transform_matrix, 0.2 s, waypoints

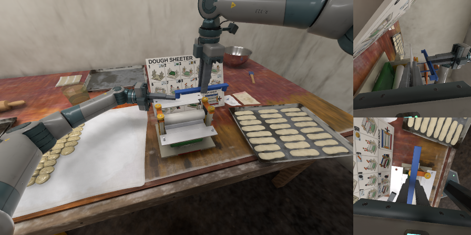R 623 -102 234, 0 -1 -100, -97 -25 1, 19. L 670 16 148, -11 -99 0, 0 0 100, 5. Base. Head 0 42. Camera 140 0 516, 74 0 -67, 0 -100 0
right matrix: 0.254 -0.967 -0.004 0.623 -0.967 -0.254 -0.006 -0.102 0.005 0.006 -1.000 0.234; gripper: 0.019
left matrix: 0.994 0.000 -0.113 0.670 -0.113 0.003 -0.994 0.016 0.000 1.000 0.003 0.148; gripper: 0.005
base: 0.000 0.000 0.000
head: -0.001 0.732

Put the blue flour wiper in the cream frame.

right matrix: 0.242 -0.970 -0.003 0.614 -0.970 -0.242 0.001 -0.035 -0.002 0.003 -1.000 0.232; gripper: 0.000
left matrix: 0.994 0.001 -0.114 0.657 -0.114 0.003 -0.994 0.013 0.000 1.000 0.003 0.122; gripper: 0.000
head: -0.003 0.732
